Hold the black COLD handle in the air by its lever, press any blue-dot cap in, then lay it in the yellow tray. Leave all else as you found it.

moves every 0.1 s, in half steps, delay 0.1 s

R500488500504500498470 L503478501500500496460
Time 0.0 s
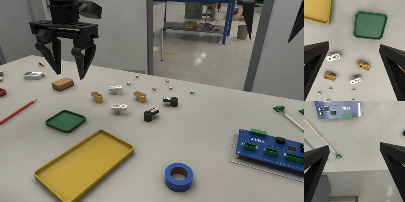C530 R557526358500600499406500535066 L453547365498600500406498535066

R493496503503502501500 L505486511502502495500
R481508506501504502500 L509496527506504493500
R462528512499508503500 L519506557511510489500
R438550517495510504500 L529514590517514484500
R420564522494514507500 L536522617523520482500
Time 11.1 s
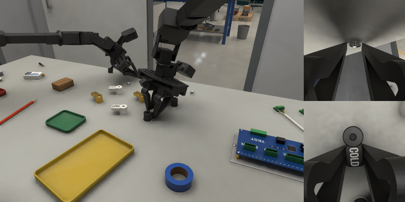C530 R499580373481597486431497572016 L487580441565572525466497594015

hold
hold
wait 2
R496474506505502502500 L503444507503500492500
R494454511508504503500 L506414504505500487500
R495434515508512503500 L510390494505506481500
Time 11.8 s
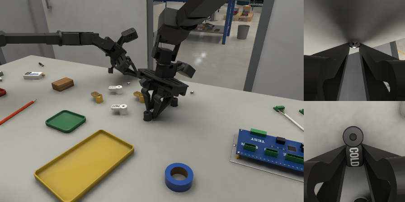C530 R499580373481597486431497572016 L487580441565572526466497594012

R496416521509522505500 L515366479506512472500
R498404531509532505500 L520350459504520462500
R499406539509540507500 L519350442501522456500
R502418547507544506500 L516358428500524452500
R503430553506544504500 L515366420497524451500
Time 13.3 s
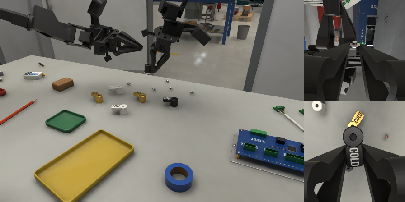C530 R501555396475597504508498600016 L494542399598511482518505598012

R502472525505514502500 L524476484498508484500
R502476516
hold
hold
R495478515509500505500 L503472503504498494500
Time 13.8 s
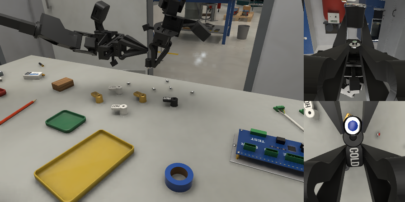C530 R501554398475597506514498599016 L497542397597506479521506598012

R489474520514498507500 L501472508507496497500
R484472524515496509500 L502476510508496499500
R484472524515496509500 L501478508509496501500
R487474521514498507500 L503474507
R490478517511500506500 L502472506
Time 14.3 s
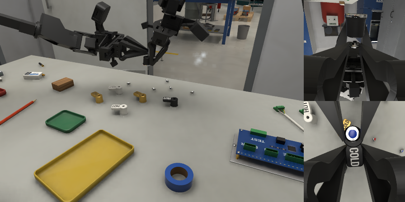C530 R499553400471595510512493599016 L497544399598510481519503598012

L502468506503498497500
hold
L502466504502498495500
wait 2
R496480502505498502500 L502458504501498493500
R497480499503498501500 L502454504499498492500
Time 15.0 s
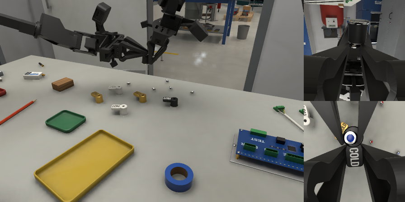C530 R498553401470595512512492599016 L497544399598510481519503598012

hold
R499480498503498501500
R498478501
hold
L502458504
R498472505505500502500 L500468504
R498464505508500503500 L499480507501498497500
R497458508510500504500 L497492508502498499500
R498450510 L496504510501498502500
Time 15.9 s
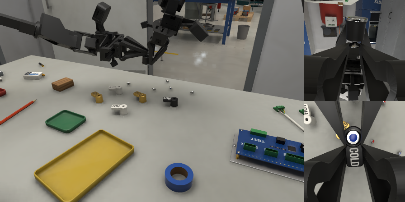C530 R498553401471595511512493599016 L497544399598510482518504598012

R498442510513502505500 L495516513500496504500
R498436512515502505500 L495524513500496506500
L495524513
R498436512 L495524513
hold
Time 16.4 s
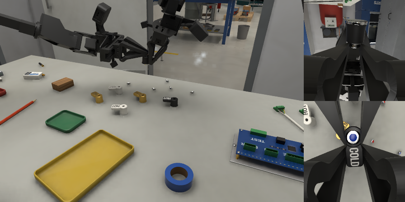C530 R498553401470595511512492599016 L497545399598510482518504598012

hold
R498432512516500506500 L493530514
R497428514518500506500 L494538516500498506500
hold
R497426514 L494536516499498509500
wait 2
R497450508512500504500 L497496508502498499500
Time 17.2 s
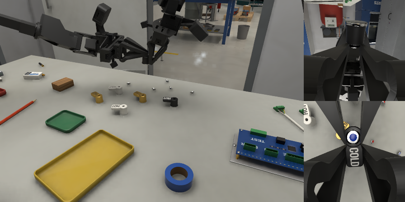C530 R498553401471595511512492599016 L497545399598510482518505598012

R497470503507500501500 L499464503503500492512
R497476503505500502500 L501456502
R496476502 L501454502
hold
L498452501502500490520
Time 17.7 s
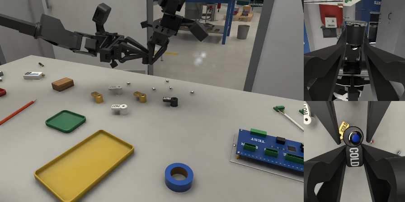C530 R498553401471595511512492599016 L497545399598510482518504598024

L491442504
L481436506
L473440509502500488500
L473450513
L478482514501500493500
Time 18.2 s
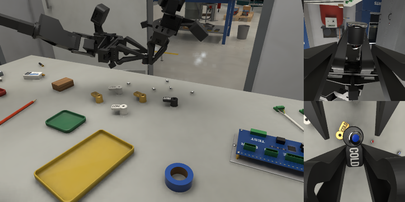C530 R498553401471595511512492599016 L494545399598510482518504598044

L486510512493498499500
L492508508457496505500
L497502503417492513500
L500496500383490520500
L500488500372488521500
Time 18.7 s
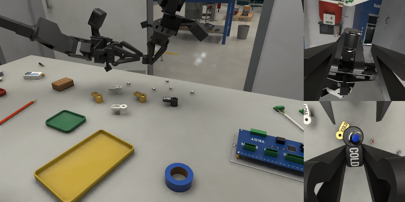C530 R498553401471595511512492599016 L492549401598509482514533594044

L502486499370488521500
L502486499372490521500
L502486499370490521500
L502484499378490520500
L502480499415494514500
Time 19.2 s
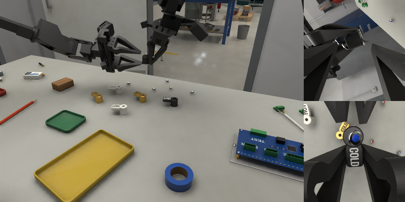C530 R498553401471595511512492599016 L492549401598509482496596526044

L502480499457496505500
hold
L503478501498500496500
hold
hold
L510476498502504495500
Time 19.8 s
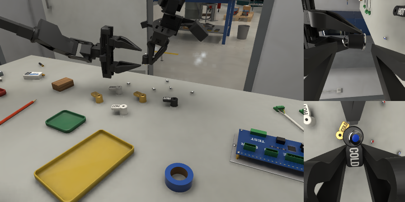C530 R498553401471595511512492599016 L492549401598510482490599498044

L517474495502506495500
L527472493504510494500
L531474491504510494500
L528474490
L521476493504504494460
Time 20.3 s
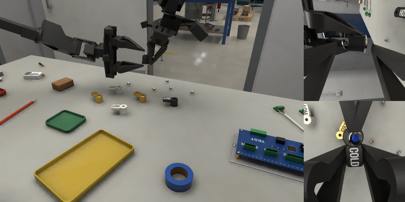C530 R498553401471595511512492599016 L495550401597510478489599498044

L516474496504502494460
L512474497502502495460
L511474500502500495466
hold
hold
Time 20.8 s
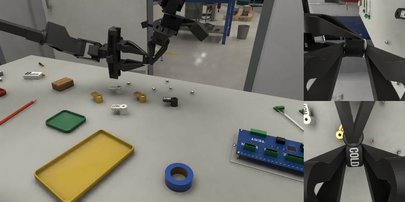C530 R499553401471595511512492599016 L497550400597510477489599500025

L506470500500500496500
hold
hold
hold
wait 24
L506470500500500496510
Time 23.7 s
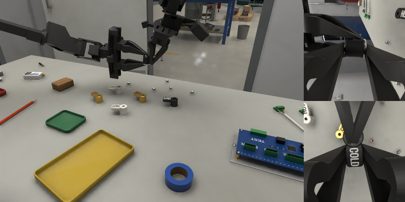C530 R499553401471595511512492599016 L497550400597510477489599499025

L506470500500500496509
hold
hold
L504470498
R500472500507500501500 L496456502505500491500
R507470495 L486440504506500489500
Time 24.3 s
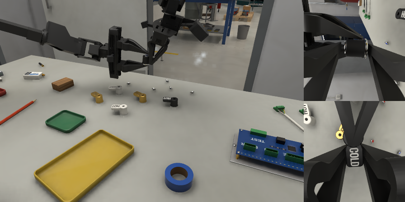C530 R499553401471595511512492599016 L497550400597511477489599499034

R503474477 L466434506
R496474454 L443426509504500488500
R481478428 L424426510
R463490405509498501500 L410434513
R446496390508498499500 L417446513
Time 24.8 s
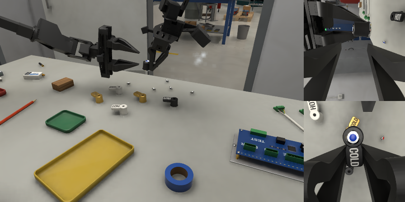C530 R498556391471595510512493599016 L487549400597510476490600500034

R436500382506496500500 L433452506
R436502382506496500500 L459454500
R442504381
R445506384506498500500
R444508385506498500500 L497450499
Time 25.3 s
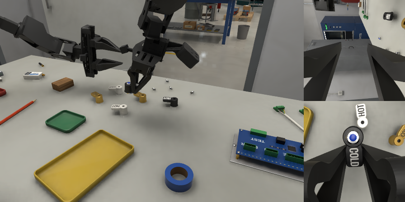C530 R486562367473596509511493599016 L478549401597509477490600499034

R440512386
R439518389504496500500
R440522393
R445526399
R454520415505498502500
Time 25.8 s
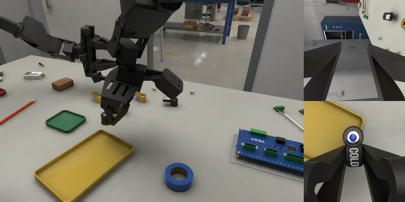C530 R475570344475596508510494599016 L478549401597509477490600499034

R465512437
R478500464
R487490484
hold
hold
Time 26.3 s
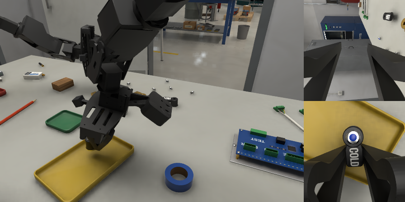C530 R471574335475597508509494599016 L478549401597509477490600499034

R493492505503498503500
R492506506500498500500
R491518504498498501500
R492526501496500500500
R493520503498500501500
R497514503500500500516
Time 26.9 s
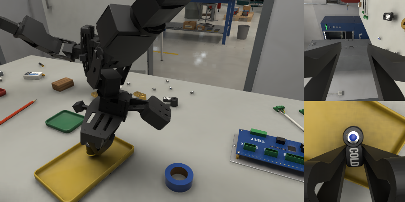C530 R471578335477597506508496600016 L478549401597509477490600499034

R497506503501500502500
hold
hold
R499496503
R498480505503500503500
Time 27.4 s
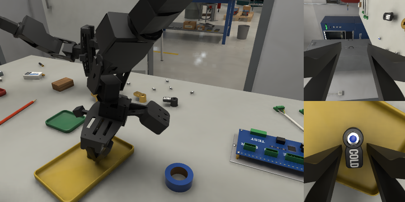C530 R471579335477597506508496600032 L478549401597509477490600499034

R498460510
R498432512506502504500
R499402513
R504378514
R513372510
R515384509
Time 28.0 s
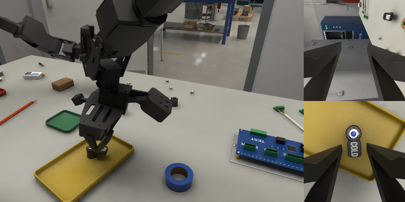C530 R472569334477597506508496600032 L478549401597509477490600499034

R512406508
R506434508
hold
hold
hold
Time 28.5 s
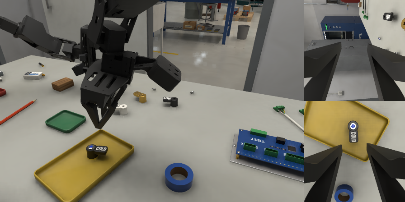C530 R475558334477597506508496600032 L478549401597509477490600499034

hold
hold
hold
hold
hold
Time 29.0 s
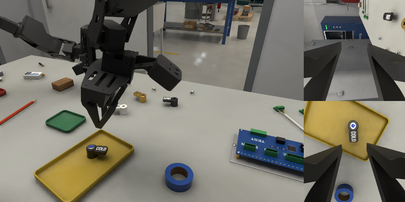C530 R475558334477597506508496600032 L478549401597509477490600499034

hold
hold
hold
hold
hold
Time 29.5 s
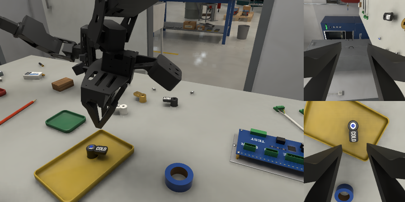C530 R475558334477597506508496600032 L478549401597509477490600499034

done
